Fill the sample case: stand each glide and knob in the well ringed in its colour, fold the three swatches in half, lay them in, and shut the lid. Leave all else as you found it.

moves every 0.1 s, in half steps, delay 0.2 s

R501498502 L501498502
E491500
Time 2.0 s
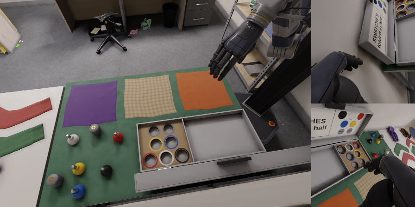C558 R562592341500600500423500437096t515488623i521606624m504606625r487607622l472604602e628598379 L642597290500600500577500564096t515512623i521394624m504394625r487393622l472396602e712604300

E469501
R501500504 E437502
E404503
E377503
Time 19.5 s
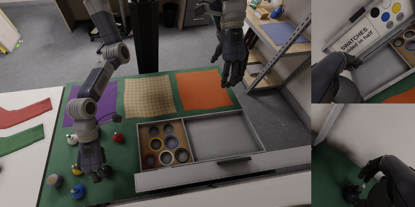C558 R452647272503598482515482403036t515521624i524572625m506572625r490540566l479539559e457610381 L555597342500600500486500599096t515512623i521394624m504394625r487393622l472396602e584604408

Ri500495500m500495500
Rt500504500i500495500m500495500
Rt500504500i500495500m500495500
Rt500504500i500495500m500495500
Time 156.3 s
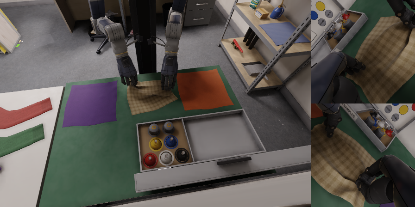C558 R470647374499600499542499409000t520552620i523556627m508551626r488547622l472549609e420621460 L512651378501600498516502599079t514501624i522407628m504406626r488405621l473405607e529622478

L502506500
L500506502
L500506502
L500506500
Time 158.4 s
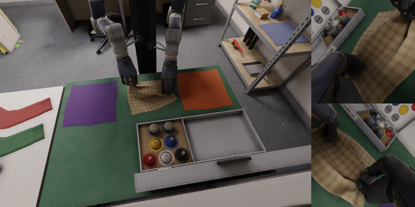C558 R470647374499600499542499409000t520552620i523556627m508551626r488547622l472549609e420621460 L512657378501600498516502599079t515500624i521407626m504406625r488405621l473405607e528621480

hold
L502506502500500500500t501499501m501500501
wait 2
Lm500499500
hold
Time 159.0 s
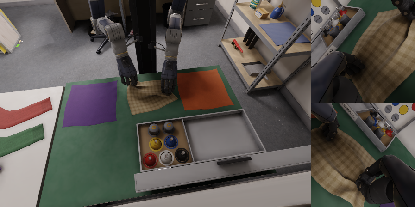C558 R470647374499600499542499409000t520552620i523556627m508551626r488547622l472549609e420621460 L512657377501600498516502599079t515501625i521407626m504407626r488405621l473405607e528621479

hold
Lt500495500i500503500m500505500r500505500l500502501
Lt500496500
L500506502t500495500i500504500m500505500r500505500l500503501
Lt500494500i500503500m500505500r500505500l500504501
Li500504500r500505500l500504501
Lt500493501m500505500r500505500l500507501
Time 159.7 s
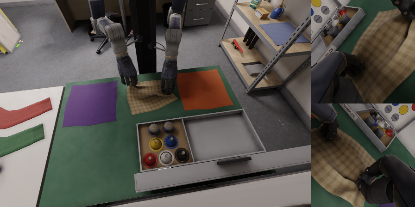C558 R470647374499600499542499409000t520552620i523556627m508551626r488547622l472549609e420621460 L512657378501600498516502599076t515500624i521411626m504409625r488411621l473408608e528621479

Lt500497501i500504500m500505500r500505500l500507500
Li500504500m500505500r500505500l500505500
Lt500498500i500504500m500505500r500505500l500505500
Lt500499500i500504500m500505500r500505500l500506500
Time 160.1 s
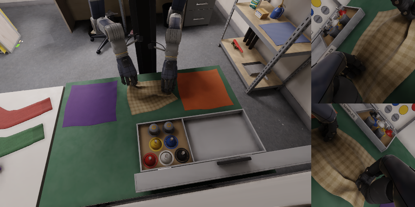C558 R470647374499600499542499409000t520552620i523556627m508551626r488547622l472549609e420621460 L512657378501600498516502599071t515500624i521415626m504414625r488418621l473417609e528621479

Li500504500m500505500r500505500
Li500505500m500505500r500505500l500505500
L501508504m500505500r500505500l500505500
Li500505500m500505500r500505500l500505500
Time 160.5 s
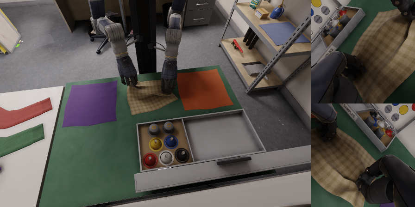C558 R470647374499600499542499409000t520552620i523556627m508551626r488547622l472549609e420621460 L512657377501600498516502599069t515501624i521418626m504417625r488423621l473423609e528621479

L501506504i500505500m500505500r500505500l500505500
Li500506500m500505500r500505500l500505500
Li500506500m500505500r500505500l500505500
Li500506499m500506499r500505500l500505500
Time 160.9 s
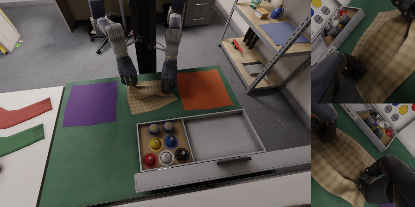C558 R470647374499600499542499409000t520552620i523556627m508551626r488547622l472549609e420621460 L512657377501600498516502599065t515501624i521421626m504421626r488430621l472430609e528621479

Li500507499m500506499r500505500l500505500
Lm500505500r500505500l500505500
Li500505500m500504500r500505500l500505500
Lm500504500r500505500l500505500
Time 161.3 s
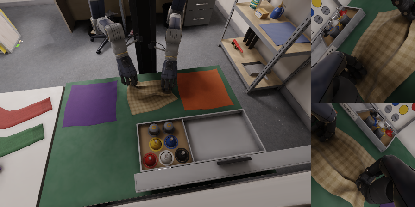C558 R470647374499600499542499409000t520552620i523556627m508551626r488547622l472549609e420621460 L512657378501600498516502599059t515500624i521426625m504427625r488436621l472436609e528621479

Li500505500m500505500r500505500l500505500
Li500506500m500505500r500505500l500505500
L500508502m500505500r500505500l500505500
Li499502499m500505500r500505500l501505500
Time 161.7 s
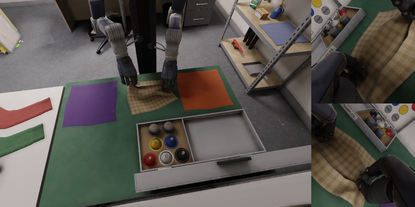C558 R470647374499600499542499409000t520552620i523556627m508551626r488547622l472549609e420621460 L512657377501600498516502599056t515501624i522428626m504432625r488442622l472442609e528621479

L501508504m500505500r500505500l501505500
Lm500505500r500505500l500504500
Lm500503500r500504500
L501508504t500493501i500501500m500501499r500489500l500488500
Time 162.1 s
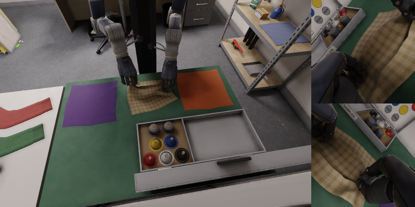C558 R470647374499600499542499409000t520552620i523556627m508551626r488547622l472549609e420621460 L512657377501600497516502599052t515501624i521430625m504437626r488449622l472448609e528621479

Lt501488501i500504500m500502499
Lt501486501m500503499
Lt501487500i500504499
L500506500t501487500i500505499m500503499r500501500l501500500
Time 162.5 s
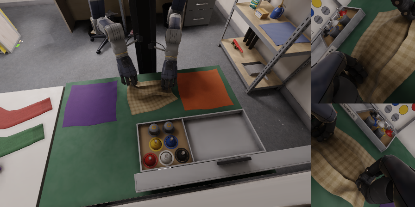C558 R470647374499600499542499409000t520552620i523556627m508551626r488547622l472549609e420621460 L512657378501600498516502599049t515499624i521432625m504438625r488443622l472441609e528621479

Lt501487500l500501500
Lt501486500i500504500m500503500r500503500l500503500
Li500503500m500503500
Lt501485500i500505499m500504500r500503500l500503500
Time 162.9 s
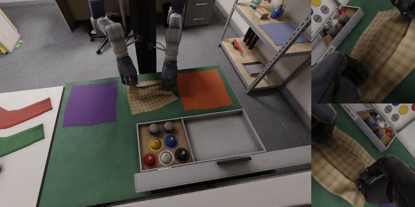C558 R470647374499600499542499409000t520552620i523556627m508551626r488547622l472549609e420621460 L512657378501600499516501599043t515497624i521436625m504442624r488441622l473439609e528621479

Lt501485499i500506499m500504500r500504500l500504500
Lt501484499m500504500r500504500l500504500
Lt501484499i500504500m500504500r500504500l500504500
Lt501484499i500504500m500504500r500504500l500504500
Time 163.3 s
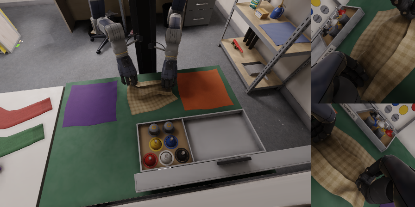C558 R470647374499600499542499409000t520552620i523556627m508551626r488547622l472549609e420621460 L512657378501600499516501599035t514493624i521441624m504446624r488444622l472443609e529621479

Li500504500m500504500r500504500l500504500
Lt501484499i500504499m500504499r500504500l500504500
Lt501485499i500504500m500504500r500504500l501503500
L500506498t501485499i500504500m500504500
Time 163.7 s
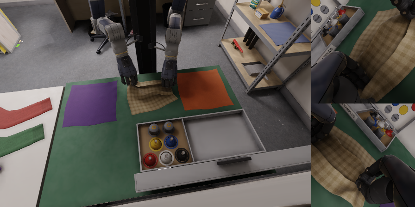C558 R470647374499600499542499409000t520552620i523556627m508551626r488547622l472549609e420621460 L512657378501600499516501599024t514487624i521446624m504451625r488450622l472448610e529621479

Lt501485499i500504500
Lt502484498i500504499
Lt502483498i500504500
L501506496i500503500
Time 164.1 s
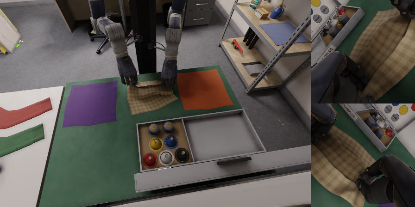C558 R470647374499600499542499409000t520552620i523556627m508551626r488547622l472549609e420621460 L512657378501600499516501599017t514484625i521450624m504456624r488453622l473451610e528621479

Lt502485498i500503500
Lt501486498i500504499
Lt501486498
Lt501486498i499503499
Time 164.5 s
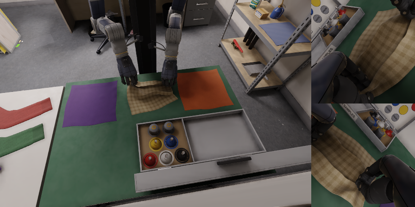C558 R470647374499600499542499409000t520552620i523556627m508551626r488547622l472549609e420621460 L512657378501600499516501599008t515478624i521454624m504456624r488453622l473451610e528621479

Lm500501499
hold
Li500502499
hold
hold
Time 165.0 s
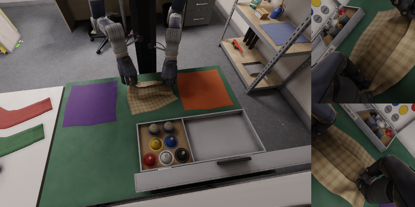C558 R470647374499600499542499409000t520552620i523556627m508551626r488547622l472549609e420621460 L512657378501600498516501599005t515476625i520457623m504455624r488453622l473451610e528621479

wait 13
L500498498500500500500t501485496i500502499
L500496498t502478494i499505498m501504498
L500492498498500502500t502479493i499508496
L500486500
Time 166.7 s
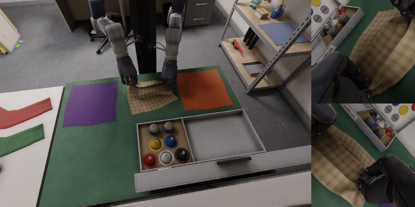C558 R470647374499600499542499409000t520552620i523556627m508551626r488547622l472549609e420621460 L512657378501600499516501599002t515472624i520457623m504455625r488453622l473451610e529621479

L500482502t502481494m500506497
L500482502
L502484502500502502500
L502484502
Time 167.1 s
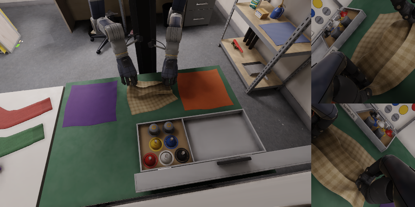C558 R470647374499600499542499409000t520552620i523556627m508551626r488547622l472549609e420621460 L512654378501600498516502599000t515469623i520455624m504454625r488453622l473451610e529622478

L500484502
L500482502
L500484502
L500488502
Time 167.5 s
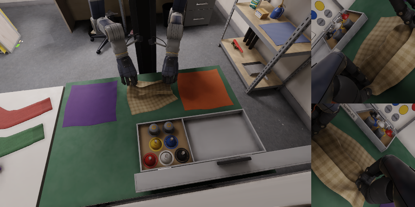C558 R470647374499600499542499409000t520552620i523556627m508551626r488547622l472549609e420621460 L512651378500600498517502599000t515469623i520455624m503454625r488453622l473451610e530622478

L500490500
hold
L502496502
hold
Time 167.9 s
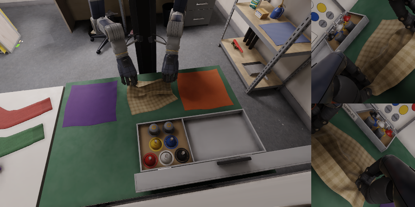C558 R470647374499600499542499409000t520552620i523556627m508551626r488547622l472549609e420621460 L512648378500600498517502599000t515469623i520455624m503454625r488453622l473451610e531622476

hold
L500500502
R500498502 L500498502
R500490502 L500490502
R500480502 L502480502
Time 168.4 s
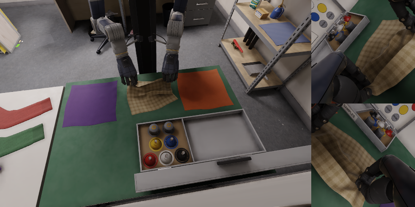C558 R470647374499600499542499409000t520552620i523556627m508551626r488547622l472549609e420621460 L512648378500600498517502599000t515469623i520455624m503454625r488453622l473451610e531622476

R500468502 L502470502
R498462500 L502462502
R498458500 L502458500
R498458502 L502460500
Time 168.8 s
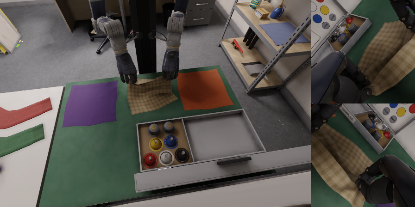C558 R470641374500600499542499409000t520552620i523556627m508551626r488547622l472549609e422622458 L513642378500600498517502599000t515469623i520455624m503454625r488453622l473451610e534623473

R500458502 L502460502
R500460502 L500458502500502502500
R498460500 L502458502
R498458500 L502460502500500500500
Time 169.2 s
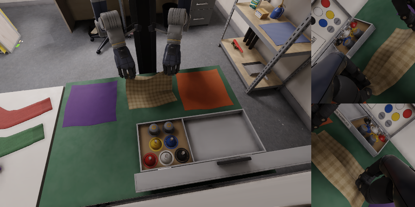C558 R470633374500600499542499409000t520552620i523556627m508551626r488547622l472549609e426623456 L513634378500600498517502598000t515469623i520455624m503454625r488453622l473451610e538624468

R500458500 L500460500
R500458500 L500458500
R500460500 L502458500
R500460500 L502458500
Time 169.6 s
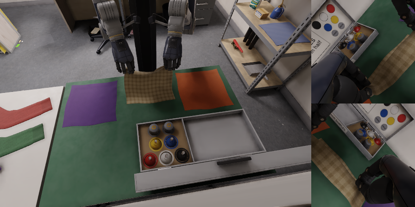C558 R470623373500600499542499409000t520552620i523556627m508551626r488547622l472549609e434624449 L513624377500600498517502598000t515469623i520455624m503454625r488453622l473451610e546623457

R500458500 L500460500
R500458498 L500460498e530484446
R500460498 L502458498e528480443
R500460498 L502460498e522480447
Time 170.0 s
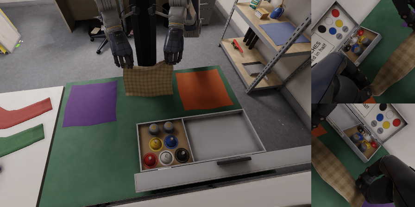C558 R470615373500600499542499409000t520552620i523556627m508551626r488547622l472549609e440624444 L513616377499600498518502598000t515469623i520455624m503454625r488453622l473451610e550622449

R500464498 L500464498
R498468500 L500470498
R498476500 L498476500
R500484500 L498484502
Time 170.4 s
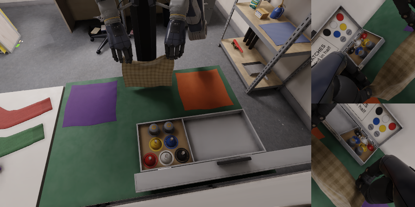C558 R470608372500600499541499409000t520552620i523556627m508551626r488547622l472549609e449621435 L514608376499600498517502598000t515469623i520455624m503454625r488453622l473451610e555618437

R500492500 L500490502
hold
hold
hold
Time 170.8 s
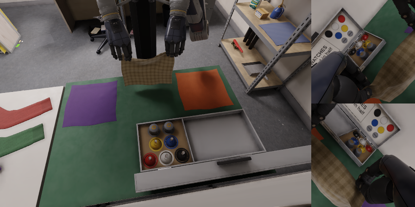C558 R470605372499600499542499409000t520552620i523556627m508551626r488547622l472549609e452620431 L514605376499600498517502598000t515469623i520455624m503454625r488453622l473451610e556615433

hold
hold
hold
hold
